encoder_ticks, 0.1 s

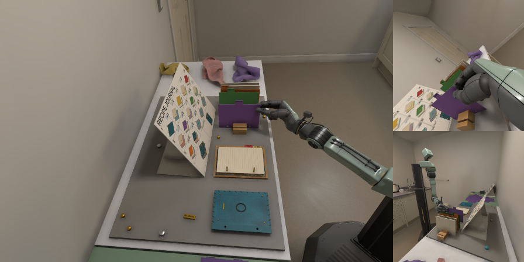R joints 79 -1 103 -25 -13 114, 215 -616 124, 68 -74 0, -74 -68 0, 0, tips 19 48 148, 30 63 150, 9 63 149, -13 45 71. Torso joints 617. Base. Camera 875 8 817, -36 -65 -67, -83 55 -8
2947,2033,3219,1763,1899,3350,0,19,48,148,30,63,150,9,63,149,-13,45,71,617,0,0,2048

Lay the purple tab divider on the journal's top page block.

2946,2039,3271,1838,1844,3276,0,22,69,140,28,52,146,8,54,144,-13,46,72,617,0,0,2048
